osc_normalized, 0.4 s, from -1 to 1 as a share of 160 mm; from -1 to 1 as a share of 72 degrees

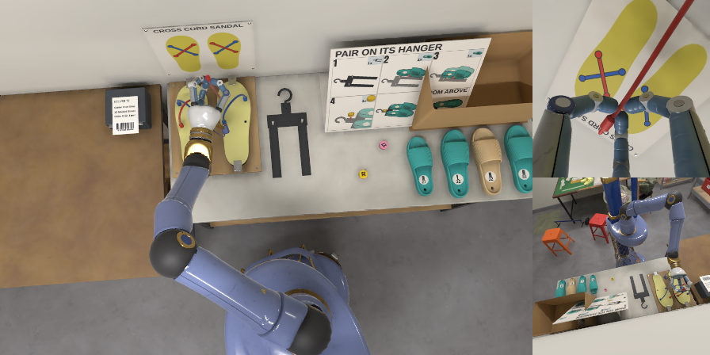R 739 -7 968, 89 -45 -6, 44 89 -10, 9, tips 0 -13 133, 11 6 132, -10 6 132. Base. Camera 230 20 2160, 16 -6 -98, -37 -93 -1

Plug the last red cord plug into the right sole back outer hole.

[0.000, 0.000, 0.000, 0.000, 0.000, 0.000, 1.00, 0.000, 0.000, 0.000, 0.000, 0.000, 0.000, 0.000, 0.000, 0.000, 0.000, 0.000, 0.000]
